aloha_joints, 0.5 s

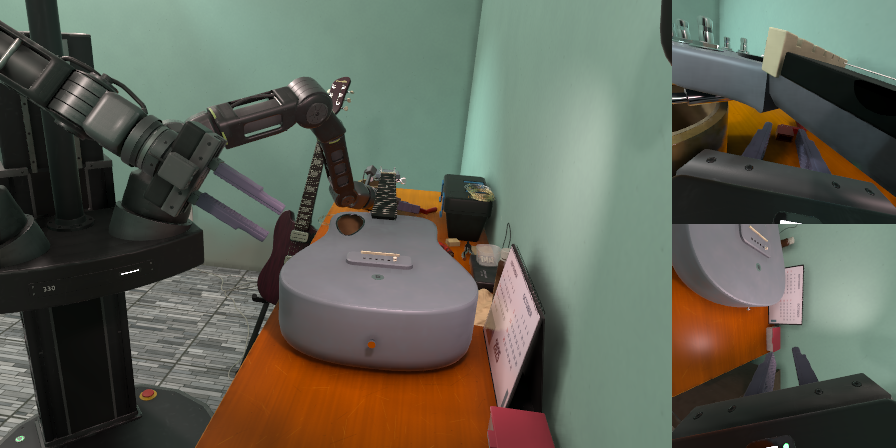R joints -17 21 15 112 -146 0 -162, 571 141 1035, 59 64 -49, 17 49 85, 30. L joints 73 48 -30 88 -8 -48 -149, 31 929 767, 5 95 -30, 100 -3 6, 42. Torso joints 476. Camera 1132 -165 1265, -75 56 -34, 58 81 4
[1.282, 0.839, -0.529, 1.537, -0.148, -0.830, -2.600, 0.38, -0.302, 0.369, 0.260, 1.961, -2.540, -0.005, -2.833, 0.27, 0.476]

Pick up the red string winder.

[1.280, 0.846, -0.533, 1.522, -0.141, -0.821, -2.607, 0.02, -0.302, 0.369, 0.260, 1.961, -2.540, -0.004, -2.833, 0.27, 0.476]
